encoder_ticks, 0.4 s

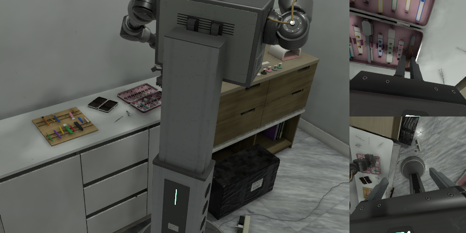R joints 140 -10 -132 102 -31 39 -156, 456 14 1273, 0 0 -100, 0 -100 0, 110. L joints 48 37 -83 68 -58 -22 0, 475 350 792, 0 0 -100, 93 -37 0, 13. Torso joints 925. Base. Camera -1187 -377 1828, 78 31 -54, 41 -91 6
3636,1939,550,3211,1698,2486,273,110,2590,2473,1107,2816,1390,1795,2044,13,925,0,0,2048

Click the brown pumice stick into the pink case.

3637,1940,551,3212,1698,2486,274,110,2593,2478,1110,2830,1381,1791,2053,21,925,0,0,2048
